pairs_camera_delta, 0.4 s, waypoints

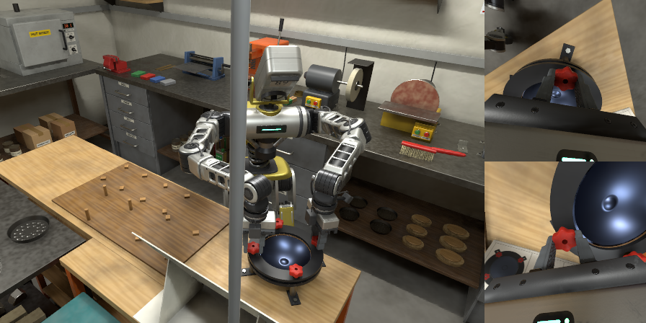R 32 250 1003, -3 86 51, 100 4 -1, 33. L 224 236 1036, -2 86 50, 22 50 -84, 33. Base. Camera 823, 3 -86 -51

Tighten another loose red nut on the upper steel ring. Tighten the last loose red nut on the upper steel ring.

R: position x=+1 y=+0 z=+0 rotation rx=-0.9 ry=+31.7 rz=+18.8 grip=-33 | L: position x=+0 y=+0 z=+0 rotation rx=-0.5 ry=+31.7 rz=+18.6 grip=-33 | base forward=+0 left=+0 turn_left=+0.0
